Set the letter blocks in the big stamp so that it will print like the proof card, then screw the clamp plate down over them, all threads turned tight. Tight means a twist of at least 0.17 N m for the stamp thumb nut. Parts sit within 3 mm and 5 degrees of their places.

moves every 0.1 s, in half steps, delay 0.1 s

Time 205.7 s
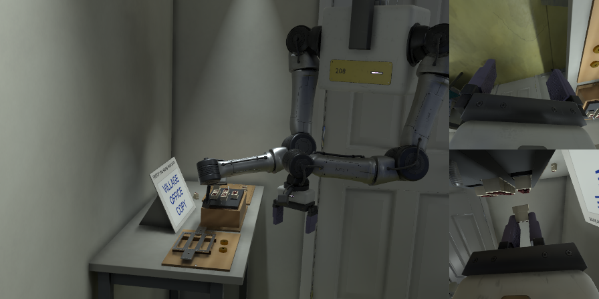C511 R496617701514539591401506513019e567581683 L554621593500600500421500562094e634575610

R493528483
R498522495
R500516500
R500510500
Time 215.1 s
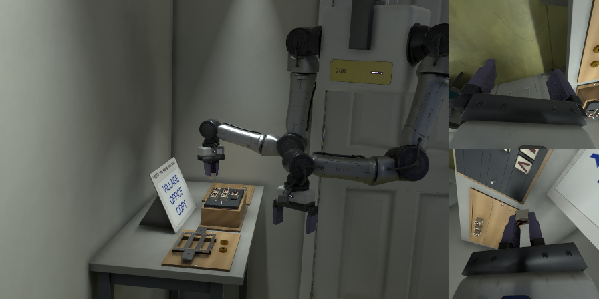C511 R492621739505600498417503445019e568584717 L554621593500600500421500562094e634575610

R525500452499422497500e539480608
R523500456499422497500e523466635
R524500454497420496500e498452643
R523500451497420496500e473442641
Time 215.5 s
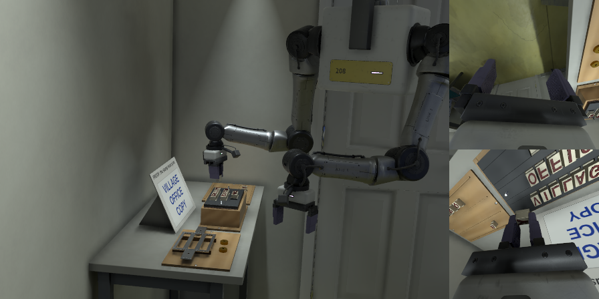C511 R497621729507600502460505408019e575580737 L554621593500600500421500562094e634575610

R523500451499420497500e445432634
R522500453499422497500e419424618
R523498451500422496500e405424593
R523498451502420496500e396430566
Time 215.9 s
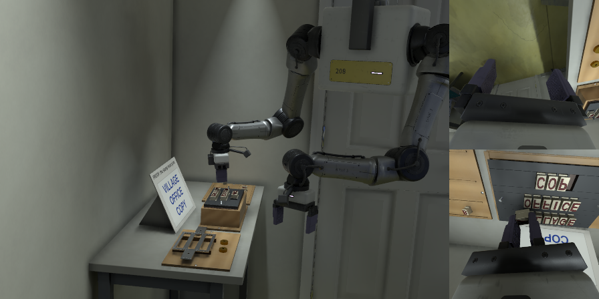C511 R502622718507600507517505402019e565567764 L554621593500600500421500562094e634576610

R521500450501420498500e382428545
R518500451501422498500e363422526
R518498451501420498500e351420505
R517496450501422498500e360430480
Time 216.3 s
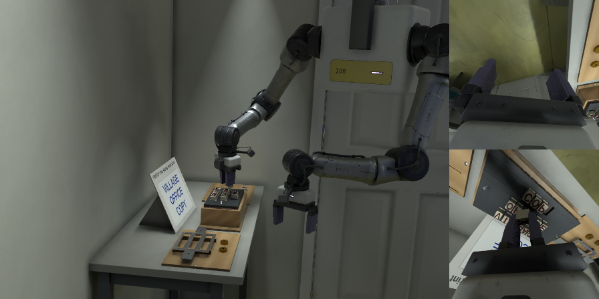C511 R508622708504599512568506427019e541552773 L554621593500600500421500562094e634575610

R517498455502426501500e381446464
R514500460502434501500e409462458
R509512469502450501500e441484461
R505522478500468500500e466498469
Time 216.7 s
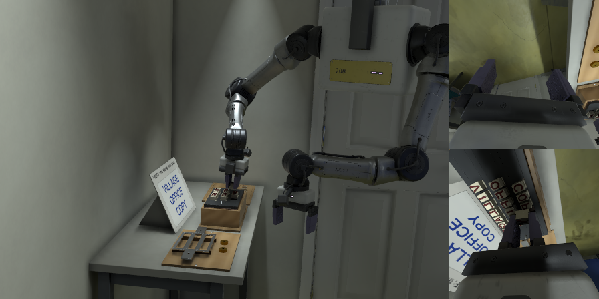C511 R512622699497599514596507472019e517541767 L554621593500600500421500562094e634576610

R503526490500484500500e484506478
R499522497e491504486
R498516499e493500492
R499510497e492498494
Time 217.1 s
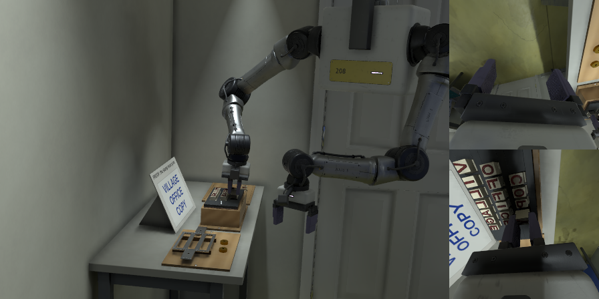C511 R513627697495599514599507487019e512542762 L554621593500600500421500562094e634575610

R500504500
hold
hold
R500502500
R500506500
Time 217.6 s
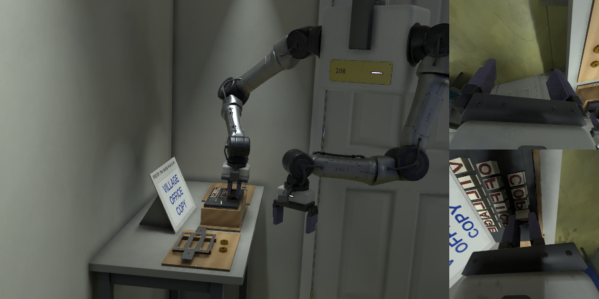C511 R513628696495599514599507487019e511541761 L554621593500600500421500562094e634575610

R500510500
R498510499
R500508500
R500506500
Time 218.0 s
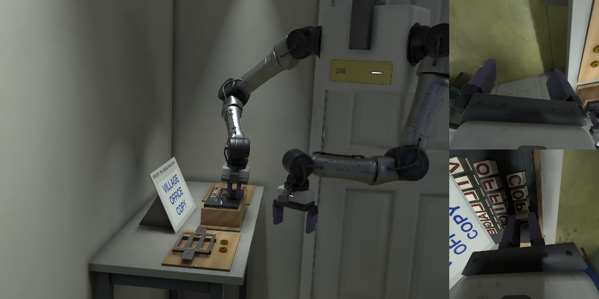C511 R513630696495599514599507487019e512542760 L554621593500600500421500562094e634575610

R503504499
R503502495
R503502495498500499500
R502504496495500497500
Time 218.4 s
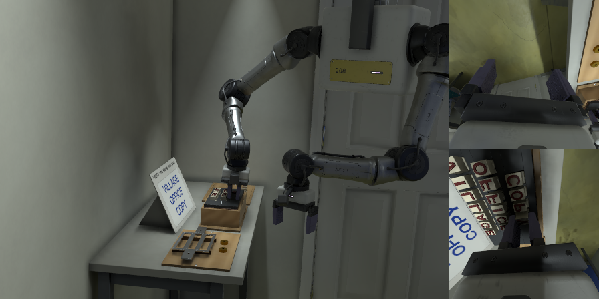C511 R513630696495599514599507487019e512543760 L554621593500600500421500562094e634575610

R501506498490500497500
R498506499487500495500e491482509
R497506501485500494500
R497504501485500494500e486476506
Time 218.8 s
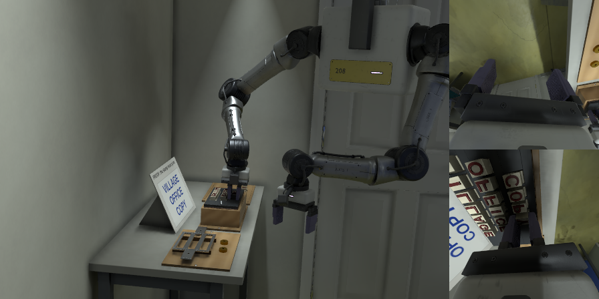C511 R513632696497600508599504486019e511542761 L554621593500600500421500562094e634575610

R497504501488500496500
R497504501
R498504499500500500510
R498502499500500500507
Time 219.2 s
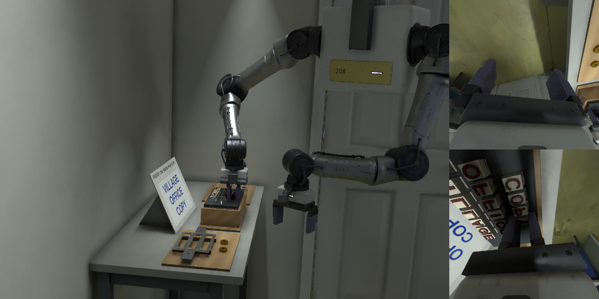C511 R513632696500600500599500486019e510538762 L554621593500600500421500562094e634576610

hold
hold
hold
R500502500
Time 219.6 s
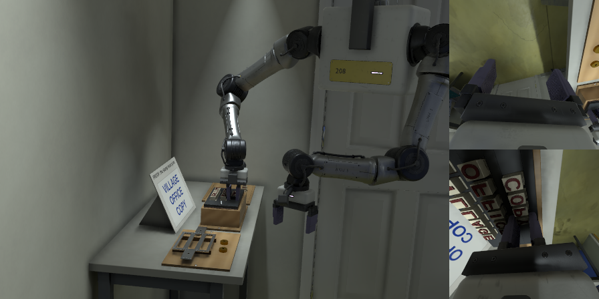C511 R513633696500600500599500486025e510538762 L554621593500600500421500562094e634576610

hold
hold
hold
R500490500
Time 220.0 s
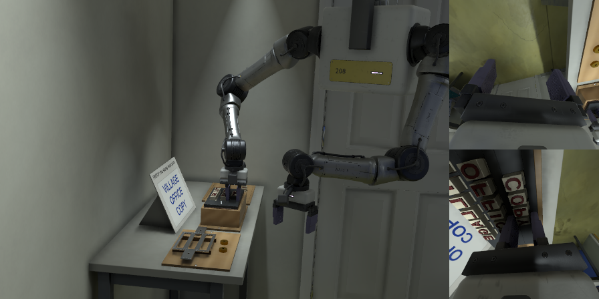C511 R513633696500600500599500486026e510538762 L554621593500600500421500562094e634576610

R502478501
R499466502
R498462499500502500522
R496472495500512500500
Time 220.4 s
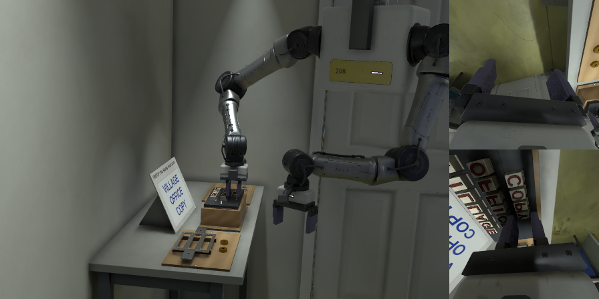C511 R513628696500600500599500486026e508535763 L554621593500600500421500562094e634576610

R492486489500526500500
R487496477500544500500
R482500470500560500500
R476500463500574500500
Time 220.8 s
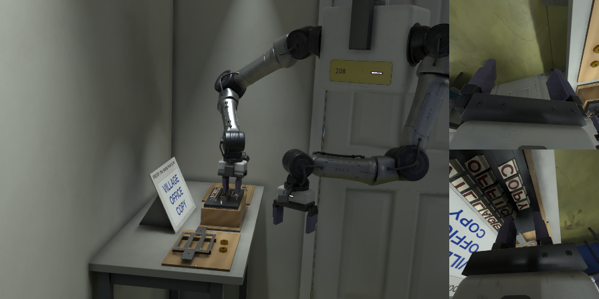C511 R511625693500600500593500463038e508535763 L554621593500600500421500562094e634576610

R474500462500580500500
R474500459500584500500
R475500460500584500500e529552479
R475500460500584500500e533556474
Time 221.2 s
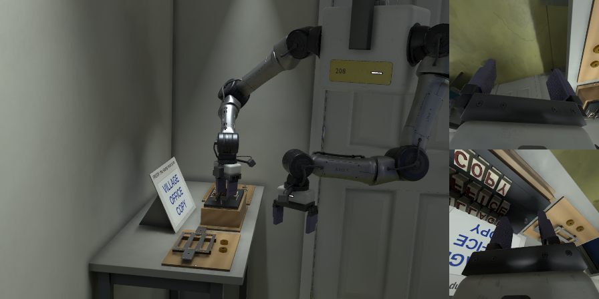C511 R506625685500600500558500418048e511543760 L554621593500600500421500562094e634576610

R474502462500582500500
R474500459500582500500
R474500459502582501500
R474500459502584501500e531552457
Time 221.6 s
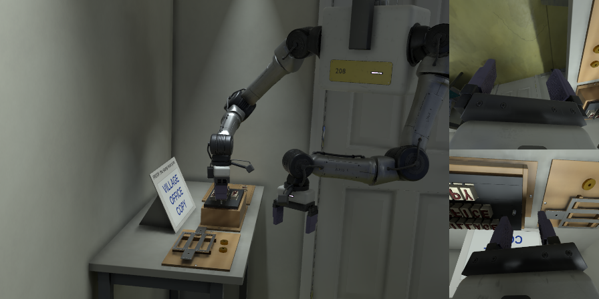C511 R500625677501600500502500400048e518554754 L554621593500600500421500562094e634576610

R474500459499584502500e534550455
R475500460499584502500e532546451
R474500462500582500500e529542448
R473500461500582500500e527542442
